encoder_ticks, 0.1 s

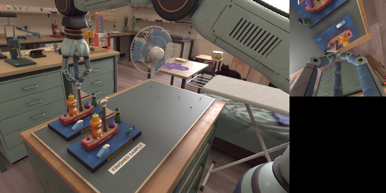R joints -6 54 41 -1 75 -24, 695 67 201, 9 0 -100, 86 50 8, 14, tips 0 -13 147, 13 8 146, -15 8 146. Torso joints 313. Base. Camera 143 406 433, 51 -74 -44, -80 -60 6
1981,2661,2519,2034,2899,1779,14,0,-13,147,13,8,146,-15,8,146,313,0,0,2048

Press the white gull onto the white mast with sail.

1984,2657,2527,2042,2892,1766,6,0,-8,147,9,6,146,-10,6,146,313,0,0,2048
